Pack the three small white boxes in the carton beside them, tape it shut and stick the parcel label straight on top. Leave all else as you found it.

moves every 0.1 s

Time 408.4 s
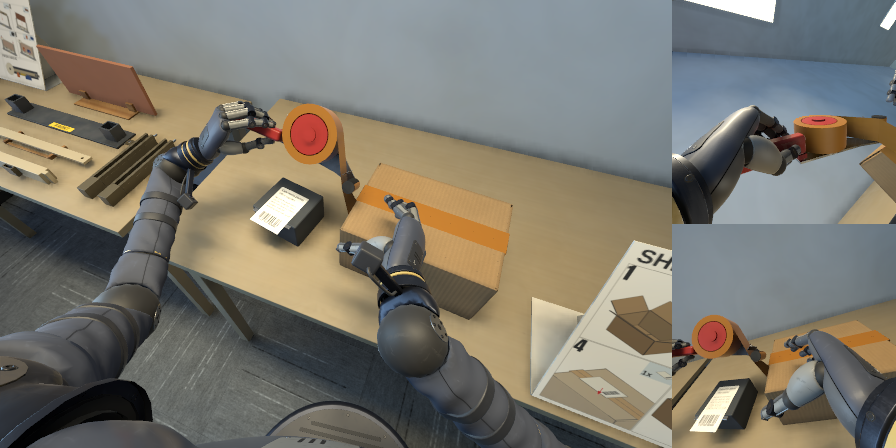C553 R510602329451553569571479567096t515488623i521605625m504607625r484606622l472591607e571632243 L462594380594515531481598510012t529464622i519433627m504441626r488447619l472445608e416617293 E512553

R502467521r505501499l501512496e488493535 L494454502t497469485i499532487l500499501
R503466527500499501500l500508497e495485545 L494454502499499499500
R504464528l499505497e501479551 L490456503499499501500t495468484r500503499l501499501
R506461526500501500500e497477547 L479462503499499506500
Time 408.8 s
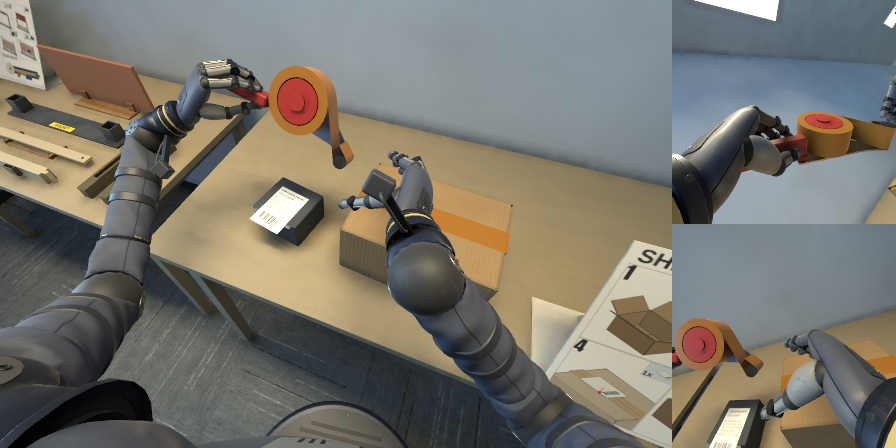C553 R511587340449552568571480568096t515488623i521605625m504607625r487607621l472602604e568627261 L458575381593518532478597509014t527468623i525436627m503441626r488445620l473444609e411613296 E512553

R506462521500501499500e491479539 L467467504499498511500t494465483i495528488l502501500
R503476511e493487522 L458472505499496514500
R501492503e498496507 L456474505498496515500
Re500499501 L457474505498497516500t496464483i500526489r501505498
